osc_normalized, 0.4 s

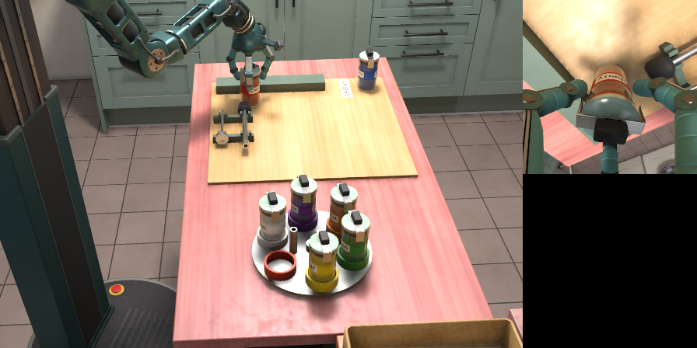R 328 422 87, 0 0 -100, -75 -67 0, 59, tips 0 -37 152, 33 19 152, -32 19 153. Base. Camera 721 -1075 962, -19 77 -61, 97 23 -2

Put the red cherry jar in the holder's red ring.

[0.000, 0.000, 0.000, 0.000, 0.000, 0.000, 0.58, 0.000, 0.112, -0.046, -0.145, -0.085, -0.070, 0.144, -0.083, -0.077, 0.000, 0.000, 0.000]
